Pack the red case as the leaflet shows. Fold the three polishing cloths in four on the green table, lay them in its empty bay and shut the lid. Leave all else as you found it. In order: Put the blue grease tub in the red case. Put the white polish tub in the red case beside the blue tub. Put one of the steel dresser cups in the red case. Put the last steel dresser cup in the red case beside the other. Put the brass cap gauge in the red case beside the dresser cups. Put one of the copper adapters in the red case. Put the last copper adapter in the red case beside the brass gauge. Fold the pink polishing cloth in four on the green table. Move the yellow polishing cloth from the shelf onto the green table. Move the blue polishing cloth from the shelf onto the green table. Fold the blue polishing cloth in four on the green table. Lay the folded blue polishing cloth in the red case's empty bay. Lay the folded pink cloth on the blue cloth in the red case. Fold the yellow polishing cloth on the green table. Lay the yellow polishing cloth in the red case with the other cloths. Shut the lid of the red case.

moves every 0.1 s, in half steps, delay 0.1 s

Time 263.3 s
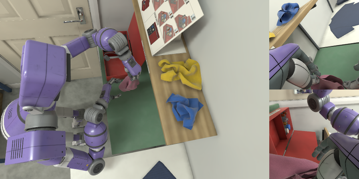C568 R499719335574554540476466591057t515511625i521583625m504583625r488584622e470746237 L517705346507600494424509565000t515458624i523448625m506449626r487453622e458706408

hold
hold
hold
hold
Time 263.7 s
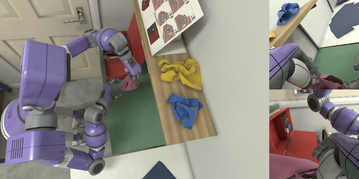C568 R499719335574554540476466591057t515511625i521583625m504583625r488584622e470746237 L517705346507600494424509565000t515458624i523448625m506449626r487453622e458706408

hold
hold
hold
hold
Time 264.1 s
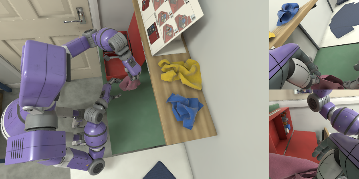C568 R499719335574554540476466591057t515511625i521583625m504583625r488584622e470746237 L517705346507600494424509565000t515458624i523448625m506449626r487453622e458706408

hold
hold
R502502501t500502500i500497500m500497500r500497500
R507504504496500499500t500505500i500495500m500495500r500495500
R512506507491500496500i500495500m500495500r500495500
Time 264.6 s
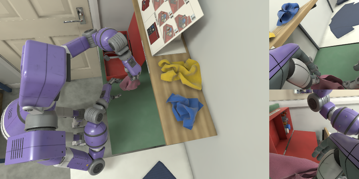C568 R500719335574554539476467591052t515513625i521580625m504580625r488581622e471746237 L517705346507600494424509565000t515458624i523448625m506449626r487453622e458706408

R517506510488498495500t500504500i500496500m500496500r500496500
R520508511487498497500t500504500i500497500m500498500
R520508511487498497500t501514498i500492499m500496499
R521508509489498497500t500502500i500498500m500499500
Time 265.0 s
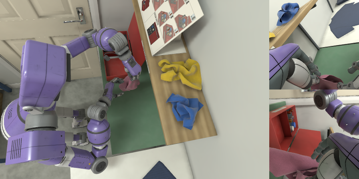C568 R504721337576556535474476594039t515520624i521574625m504576625r488577622e476742239 L517705346507600494424509565000t515458624i523448625m506449626r487453622e458706408

R520510507491500498500t500497500i500502500
R520512507
R520514507
R520514505
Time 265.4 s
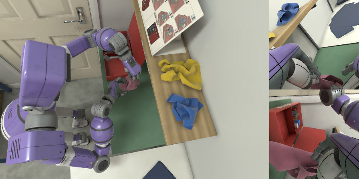C568 R508723339576556533474480595043t515518624i521576625m504575625r488577622e477741240 L517705346507600494424509565000t515458624i523448625m506449626r487453622e458706408

R519514503
R519512503
R519512503
R515508502
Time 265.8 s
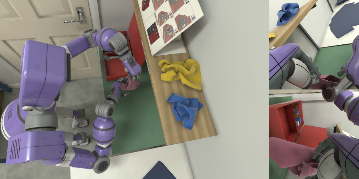C568 R513726339576556533474480595043t515518624i521576625m504575625r488577622e477741239 L517705346507600494424509565000t515458624i523448625m506449626r487453622e458706408

R509504502
R502502501
hold
hold
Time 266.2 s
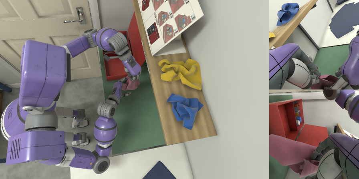C568 R514727340576556533474480595043t515518624i521576625m504575625r488577622e477741239 L517705346507600494424509565000t515458624i523448625m506449626r487453622e458706408

R500500500
hold
hold
hold
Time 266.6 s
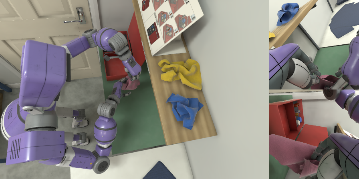C568 R514727340576556533474480594043t515518624i521576625m504575625r488577622e477741239 L517705346507600494424509565000t515458624i523448625m506449626r487453622e458706408

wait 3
Rt500505500i500495500m500495500r500495500
hold
Rt500505500i500495500m500495500r500495500
Rt500504500i500495500m500495500r500495500
Rt500504500i500495500m500495500r500495500
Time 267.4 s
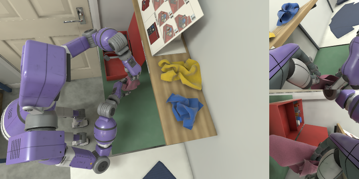C568 R514727340576556533474480595031t515523624i521570625m504569625r488571622e477741239 L517705346507600494424509565000t515458624i523448625m506449626r487453622e458706408

Rt500504500i500495500m500495500r500495500
Rt500504500i500495500m500495500r500495500
Rt500504500i500495500m500495500r500495500
Rt500504500i500495500m500495500r500495500
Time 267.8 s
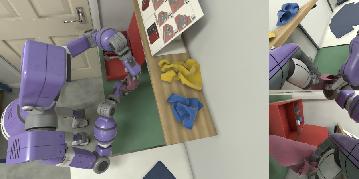C568 R514727340576556533474480595020t515528624i521563625m504562625r488564622e477741239 L517705346507600494424509565000t515458624i523448625m506449626r487453622e458706408

Rt500504500i500495500m500495500r500495500
Rt499504500i500495500m500495500r500495500
Rt499505500i500495500m500495500r500495500
Rt500505500i500495500m500495500r500495500
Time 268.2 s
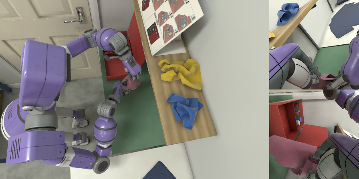C568 R514727340576556533474480595007t515534624i521556626m504555626r488557622e477741239 L517705346507600494424509565000t515458624i523448625m506449626r487453622e458706408

Rt500505500i500494500m500495500r500495500
Rt500505500i500494500m500494500r500495500
Rt500505500i500494499m500494500r500495500
Rt500506499i500494498r500494500
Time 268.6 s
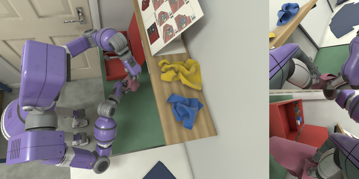C568 R514727340576556533474480594000t515536626i521552626m504550627r487552622e477741239 L517705346507600494424509565000t515458624i523448625m506449626r487453622e458706408

Rt500506499i500497499m500498499
Rt502520493i499489496m500493496r500496499
Rt504534484i498480491m501489493
Rt506543475i497473486m501485491
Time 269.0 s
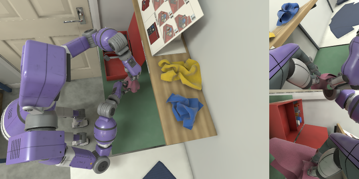C568 R514726340576556533474480594000t515537625i521550626m506550626r487549623e477741239 L517705346507600494424509565000t515458624i523448625m506449626r487453622e458706408

Rt506543476
Rm499486492
hold
hold
